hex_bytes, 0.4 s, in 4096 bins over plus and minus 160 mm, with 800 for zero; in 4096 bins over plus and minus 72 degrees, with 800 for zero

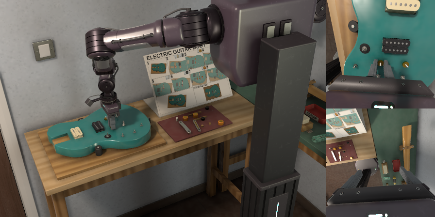R 487 636 1672, 0 100 0, 93 0 37, 110. L -254 963 1439, 0 100 0, -43 0 90, 17. Base. Camera 1045, -2 52 85, 100 3 0

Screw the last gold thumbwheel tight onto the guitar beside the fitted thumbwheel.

800800800800800800000800800800800800800B4D800800800
